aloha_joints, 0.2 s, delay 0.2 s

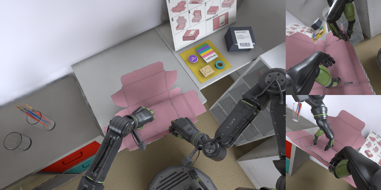R joints 92 34 -124 140 12 -83 124, 388 -69 51, 25 18 -95, 96 5 26, 0, tips 16 36 124, 21 50 125, 3 49 125, -13 47 122, -27 49 109. L joints 59 28 -65 92 77 -66 -27, 482 18 26, 4 2 -100, -17 99 1, 50, tips 15 -15 125, 21 -80 126, 4 -79 125, -12 -80 121, -28 -82 109. Torso joints 386. Base. Camera 286 116 903, 34 -17 -92, -49 -87 -2
[1.035, 0.486, -1.131, 1.611, 1.336, -1.147, -0.466, 0.52, 0.015, -0.015, 0.125, 0.021, -0.080, 0.126, 0.004, -0.079, 0.125, -0.012, -0.080, 0.121, -0.028, -0.082, 0.109, 1.612, 0.596, -2.158, 2.441, 0.214, -1.445, 2.158, 0.00, 0.016, 0.036, 0.124, 0.021, 0.050, 0.125, 0.003, 0.049, 0.125, -0.013, 0.047, 0.122, -0.027, 0.049, 0.109, 0.386, 0.000, 0.000, 0.000]

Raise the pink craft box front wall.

[1.002, 0.490, -1.143, 1.625, 1.314, -1.124, -0.468, 0.53, 0.015, -0.015, 0.125, 0.021, -0.080, 0.126, 0.003, -0.079, 0.125, -0.012, -0.080, 0.121, -0.028, -0.082, 0.109, 1.589, 0.574, -2.148, 2.467, 0.215, -1.512, 2.178, 0.00, 0.017, 0.049, 0.118, 0.020, 0.043, 0.121, 0.004, 0.044, 0.123, -0.013, 0.046, 0.121, -0.027, 0.049, 0.109, 0.386, 0.000, 0.000, 0.000]
